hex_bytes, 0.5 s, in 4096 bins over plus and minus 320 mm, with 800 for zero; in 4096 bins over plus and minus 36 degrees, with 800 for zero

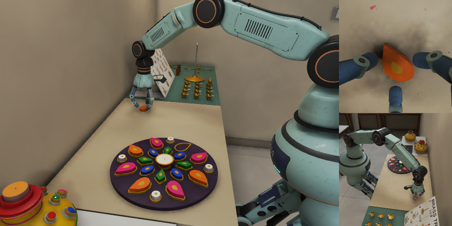R -105 420 984, 0 100 -1, -34 -1 -94, 48, tips 0 -32 147, 28 16 147, -28 16 146. Base. Camera 1209, 1 43 91, 100 -3 0

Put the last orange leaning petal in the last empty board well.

80080082C800800800B2D8008227FE7E77F47FF81A7F2800800800800
